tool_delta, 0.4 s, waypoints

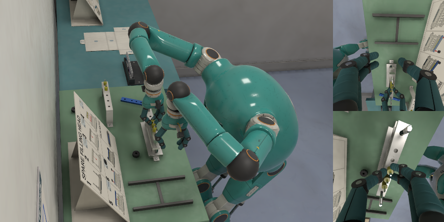R 35 1089 1197, 3 100 4, 84 -5 54, 4, tips 0 -11 146, 12 12 147, -12 9 147. L 104 1009 991, 0 100 0, -98 0 -19, 42, tips 0 30 146, 12 -29 147, -12 -29 147. Base. Camera 1202, 6 65 76, 100 -8 0

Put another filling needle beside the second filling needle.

R522497464500500500519t500490500i500510500m500511500 L500500500500500500499t500500500i500500500m500500500 B500500500
